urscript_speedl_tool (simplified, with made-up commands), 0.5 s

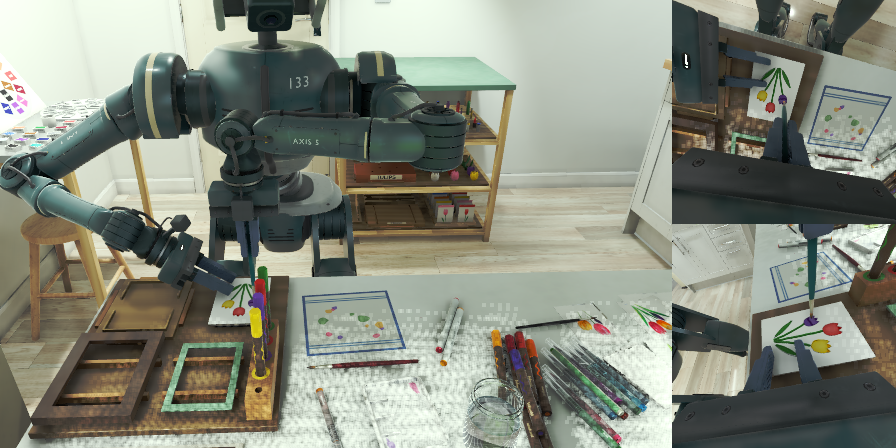R -208 562 802, 83 56 4, 4 0 -100, 30. L -150 457 754, 0 100 0, 100 0 4, 7. Base. Camera 601, 0 48 88, 100 0 0

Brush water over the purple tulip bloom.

right: speedl(in_tool([0.000, 0.000, 0.000, 0.00, 0.00, 0.00]), a=5)
right: rq_move(185)
left: speedl(in_tool([0.008, 0.005, 0.000, 0.00, 0.00, 0.00]), a=5)
left: rq_move(254)
set_base([0.000, 0.000, 0.000])
